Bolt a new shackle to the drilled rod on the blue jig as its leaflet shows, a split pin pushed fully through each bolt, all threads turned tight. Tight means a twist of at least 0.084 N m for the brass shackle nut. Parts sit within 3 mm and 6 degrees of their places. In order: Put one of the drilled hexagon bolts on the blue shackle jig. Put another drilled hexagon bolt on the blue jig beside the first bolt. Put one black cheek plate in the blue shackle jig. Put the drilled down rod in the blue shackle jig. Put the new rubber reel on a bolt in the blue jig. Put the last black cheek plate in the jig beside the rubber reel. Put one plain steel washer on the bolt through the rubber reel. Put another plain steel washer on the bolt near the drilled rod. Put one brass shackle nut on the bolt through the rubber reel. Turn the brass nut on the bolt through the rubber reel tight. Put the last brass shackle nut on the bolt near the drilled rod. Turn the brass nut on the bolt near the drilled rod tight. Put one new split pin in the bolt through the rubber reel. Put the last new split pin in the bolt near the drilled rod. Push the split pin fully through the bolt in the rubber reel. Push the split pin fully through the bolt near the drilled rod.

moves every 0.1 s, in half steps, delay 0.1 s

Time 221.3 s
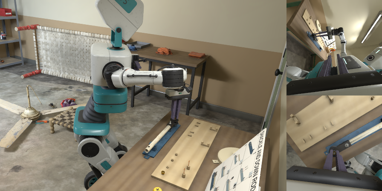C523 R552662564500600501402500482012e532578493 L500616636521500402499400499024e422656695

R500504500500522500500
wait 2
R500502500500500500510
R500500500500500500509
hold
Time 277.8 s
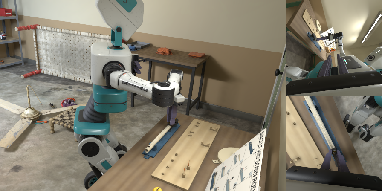C523 R545662550500600500453500588012e522592479 L500616636521500402499400500024e422655695

R500500500500500500500
hold
R500500500500508500500
R500502500500548500500
R500502500500592500500
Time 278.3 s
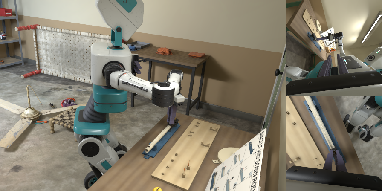C523 R545662550500600500460500592012e522592479 L500616636521500402499400500024e422655695

R500504500500612500500e499494502
R500504500500614500500 Le501504503
R500502500500614500500
R500502500500616500500
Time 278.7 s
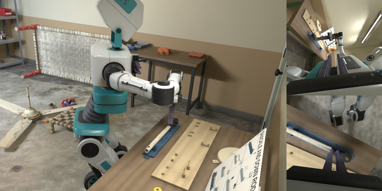C523 R545662550500600500540500591012e522591479 L500616636521500402499400499024e422656695

R500502500500616500500
R502502501500614500500
R502502501500614500500
R502502501500616500500
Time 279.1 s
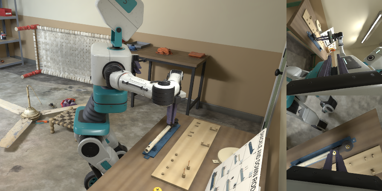C523 R545662550499600500596501528012e522592479 L500616636521500402499400500024e422656695

R500502500501616498500e497498497
R501502498501616498500
R503502499500614500500
R503502499500614500500e501494504
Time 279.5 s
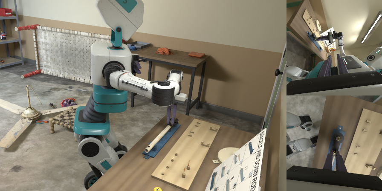C523 R545662550500600501583500444012e522592478 L500616636521500402499400500024e422655695

R502502501498616499500
R500502500498616499500
R501502498500614500500
R501502498500614500500
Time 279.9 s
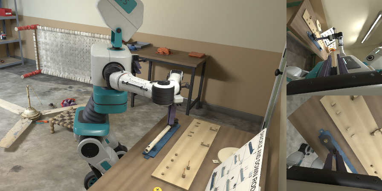C523 R545662550500600500510500400012e522591478 L500616636521500402499400499024e422656696

R501502498498616499500e502498501
R503502499498616499500
R500502500498614499500
R500502500497614501500e503492503
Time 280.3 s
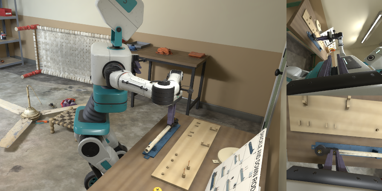C523 R545662550500600500430500429012e522591479 L500616636521500402499400500024e422655695

R501502498500616500500
R501502498500608500500
R501502498500566500500
hold
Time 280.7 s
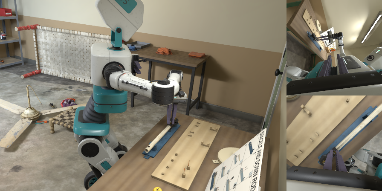C523 R545662550500600500400500501012e522591478 L500616636521500402499400499024e422656695

R500502500498504499500
hold
hold
R501502498500498500510
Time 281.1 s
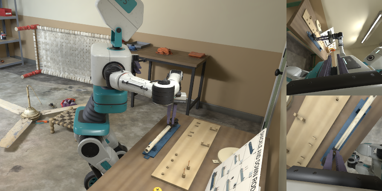C523 R545662550500600500400500506012e522590479 L500616636521500402499400499024e422656695

R501500498500498500509
hold
R500498500
R502492501
